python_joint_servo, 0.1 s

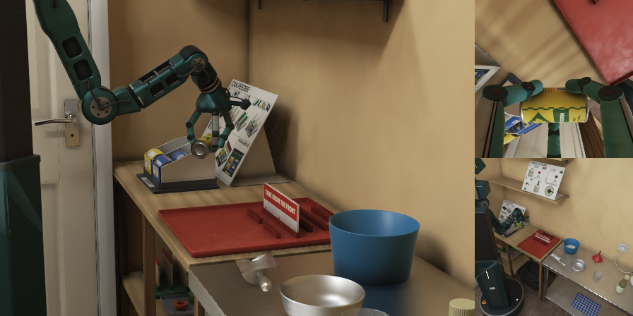R joints 42 15 106 16 -84 163, 424 -256 160, 2 4 -100, -94 33 0, 53, tips 0 -27 151, 24 14 151, -43 25 152. Torso joints 821. Base. Camera -1314 -1400 587, 83 51 -22, 52 -85 1
arm.servo_j([0.725, 0.264, 1.849, 0.281, -1.466, 2.837])
arm.gripper.move(0.053)
arm.move_thumb(0.000, -0.027, 0.151)
arm.move_index(0.024, 0.014, 0.151)
arm.move_middle(-0.043, 0.025, 0.152)
torso.move(0.821)
base.move(0.000, 0.000, 0.000)

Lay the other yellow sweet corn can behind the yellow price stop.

arm.servo_j([0.604, 0.334, 1.823, 0.306, -1.510, 2.843])
arm.gripper.move(0.038)
arm.move_thumb(-0.001, -0.018, 0.148)
arm.move_index(0.008, 0.012, 0.145)
arm.move_middle(-0.019, 0.011, 0.146)
